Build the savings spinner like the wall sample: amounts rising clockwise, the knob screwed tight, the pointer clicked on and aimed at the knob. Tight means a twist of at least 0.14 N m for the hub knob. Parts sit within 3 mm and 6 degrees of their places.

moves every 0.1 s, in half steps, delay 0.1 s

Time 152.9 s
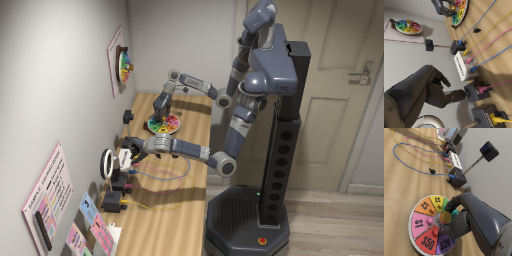C538 R463820682500600501447501415037t515521624i524573626m507573625r490540566l478539559e544797698 L436790565437577489518500402008t515470624i515437626m507456574r490460566l478460559e534788555

R502498501500394500500
R502498501500410500500
R502498501500428500500
R502500501500458500500
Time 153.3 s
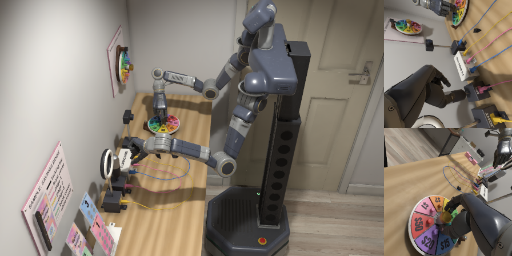C538 R462820682500600500520501402037t515521624i524573626m507573625r490540566l478539559e527787704 L436790565437577489518500402008t515470624i515437626m507456574r490460566l478460559e534788555

R502498501500484500500
hold
hold
hold
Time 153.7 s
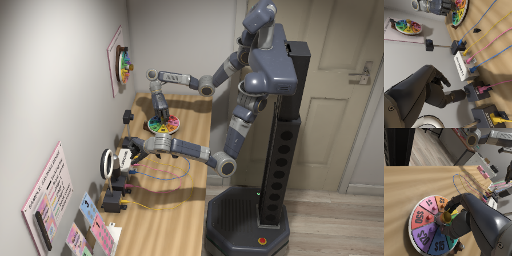C538 R463820682500600500539500408037t515521624i524573626m507573625r490540566l478539559e522783704 L436790565437577489518500402008t515470624i515437626m507456574r490460566l478460559e534788555

Rt500505500i500494500m500495500
R504500501500502500500
Ri500494500m500494500
Rt500504500i500494500m500494500
R502498501499502502500i500494499m500500499
